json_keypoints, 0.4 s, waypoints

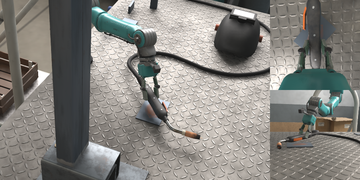R 1105 -476 975, 34 -37 -87, -73 -68 1, 36. Camera 1403 -1711 2038, -22 74 -64, 93 35 9
{"arm": {"points": [1064.7, -432.1, 1078.7, 1125.8, -457.2, 974.6, 1084.5, -495.6, 974.9]}}

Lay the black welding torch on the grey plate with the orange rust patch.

{"arm": {"points": [1065.1, -431.0, 1062.8, 1124.2, -459.7, 959.7, 1089.8, -491.0, 959.2]}}
